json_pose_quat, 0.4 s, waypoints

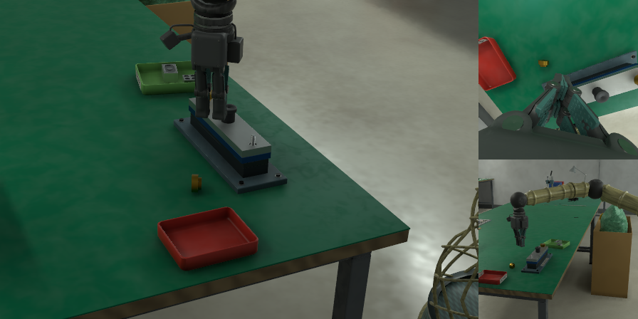R 842 87 140, 0 0 -100, -40 -92 0, 0. Base. Camera 1086 1313 716, -21 -86 -47, -98 21 4
{"arm": {"position": [0.842, 0.087, 0.140], "rotation": [0.001, 0.979, -0.206, -0.002], "gripper": 0.000}, "base": [0.000, 0.000, 0.000]}

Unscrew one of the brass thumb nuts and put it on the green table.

{"arm": {"position": [0.869, 0.108, 0.140], "rotation": [0.000, 0.833, -0.553, -0.004], "gripper": 0.031}}
